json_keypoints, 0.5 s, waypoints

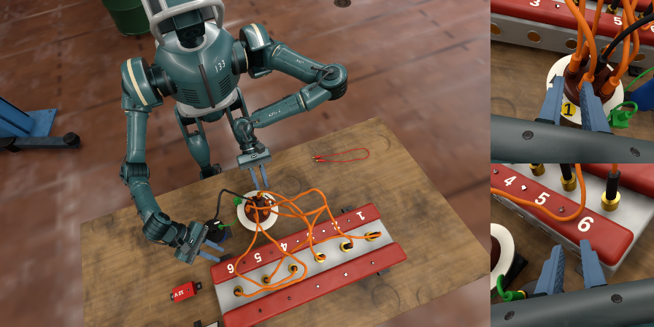R 651 -140 950, 51 57 -64, 75 -67 0, 20. L 490 68 961, 84 -2 -55, -3 -100 -1, 20. Base. Camera 747 -24 1711, -43 8 -90, 32 94 -7
{"right": {"points": [589.8, -208.0, 1026.8, 636.3, -126.1, 949.9, 666.4, -153.0, 950.0]}, "left": {"points": [390.0, 70.9, 1026.5, 489.6, 48.0, 960.5, 490.8, 88.5, 960.7]}, "base": [0.0, 0.0, 0.000]}

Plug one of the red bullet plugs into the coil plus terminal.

{"right": {"points": [590.0, -208.5, 1027.0, 636.1, -126.4, 949.9, 666.4, -153.1, 950.1]}, "left": {"points": [389.9, 70.8, 1026.0, 489.7, 48.3, 960.2, 490.7, 88.7, 960.3]}, "base": [3.6, -14.3, 0.034]}
